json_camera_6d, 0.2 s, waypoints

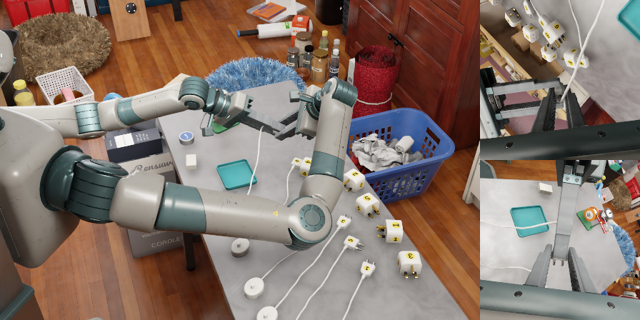R 115 -83 1618, -46 27 84, 20 -90 40, 31. L 105 -83 1623, 87 35 36, -46 27 84, 16. Camera 1151, -2 -76 -65
{"right": {"position": [0.115, -0.083, 1.618], "rotation": [-0.864, -0.349, -0.363, 0.195, -0.896, 0.398], "gripper": 0.031}, "left": {"position": [0.105, -0.083, 1.623], "rotation": [-0.194, 0.897, -0.398, -0.462, 0.275, 0.844], "gripper": 0.016}}

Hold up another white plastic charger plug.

{"right": {"position": [0.115, -0.082, 1.618], "rotation": [-0.864, -0.349, -0.364, 0.194, -0.897, 0.398], "gripper": 0.050}, "left": {"position": [0.105, -0.083, 1.623], "rotation": [-0.192, 0.897, -0.398, -0.463, 0.275, 0.843], "gripper": 0.000}}
